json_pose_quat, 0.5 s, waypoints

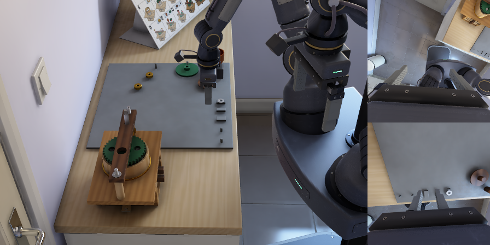R 295 -355 93, 0 0 -100, -30 -96 0, 33. L 267 219 493, 0 0 -100, 0 -100 0, 110. Base. Camera 653 864 1070, -17 -74 -65, -97 25 -4
{"right": {"position": [0.295, -0.355, 0.093], "rotation": [0.001, -0.989, 0.150, -0.002], "gripper": 0.033}, "left": {"position": [0.267, 0.219, 0.493], "rotation": [0.000, 1.000, 0.000, -0.001], "gripper": 0.110}, "base": [0.000, 0.000, 0.000]}

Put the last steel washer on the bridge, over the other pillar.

{"right": {"position": [0.234, -0.415, 0.054], "rotation": [-0.001, -0.989, 0.150, -0.001]}, "left": {"rotation": [0.000, 1.000, 0.000, 0.000]}}
